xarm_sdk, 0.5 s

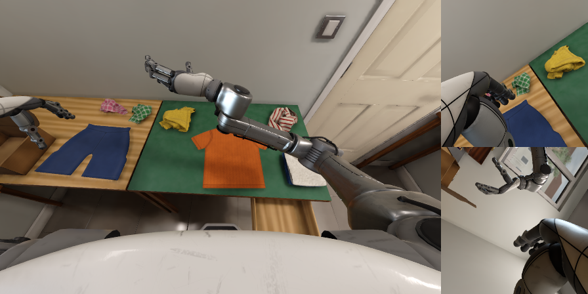R 581 158 1254, 83 55 12, -56 79 27, 104, tips 9 -10 133, 25 112 135, 6 113 135, -11 113 131. L 429 521 1140, 0 0 -100, -100 0 0, 104, tips 9 10 133, 25 -112 135, 6 -113 135, -11 -113 131. Base. Head 0 56. Camera 125 3 1496, 56 0 -83, 0 -100 0
right.set_servo_cartesian([580.8, 157.9, 1253.9, 65.2, 72.9, 99.5])
right.set_gripper_position(850)
right.move_thumb(8.7, -10.1, 133.0)
right.move_index(24.9, 112.4, 134.9)
right.move_middle(6.5, 112.8, 135.3)
right.move_ring(-11.4, 113.2, 131.3)
left.set_servo_cartesian([428.8, 520.9, 1139.7, 179.9, -0.1, -90.0])
left.set_gripper_position(850)
left.move_thumb(8.8, 9.9, 133.1)
left.move_index(24.9, -112.5, 134.8)
left.move_middle(6.5, -112.5, 135.3)
left.move_ring(-11.4, -113.2, 131.3)
base.move(0.0, 0.0, 0.0)
head.move(0.1, 56.1)

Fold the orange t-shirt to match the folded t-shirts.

right.set_servo_cartesian([515.3, 139.6, 1063.4, 152.6, 31.0, 170.6])
right.move_thumb(8.8, -9.9, 133.1)
right.move_index(24.9, 112.2, 134.9)
right.move_middle(6.5, 112.7, 135.4)
right.move_ring(-11.4, 113.0, 131.4)
left.set_servo_cartesian([428.7, 521.0, 1140.1, 179.9, -0.1, -90.0])
